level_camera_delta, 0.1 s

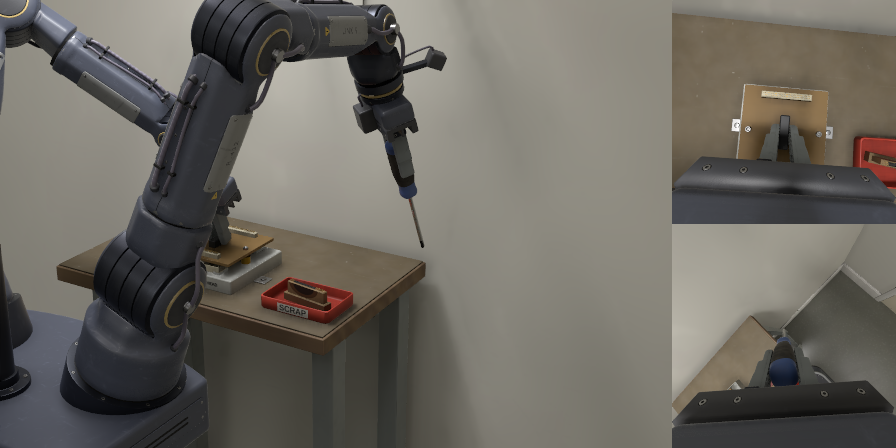R 96 526 1584, 25 94 24, 32 15 -94, 29. L -197 703 1737, 19 93 33, 86 0 -51, 13. Base. Camera 769, 0 37 93, 100 0 0

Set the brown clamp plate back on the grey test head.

R500500500500500500471 L500495500500500500487 B500500500
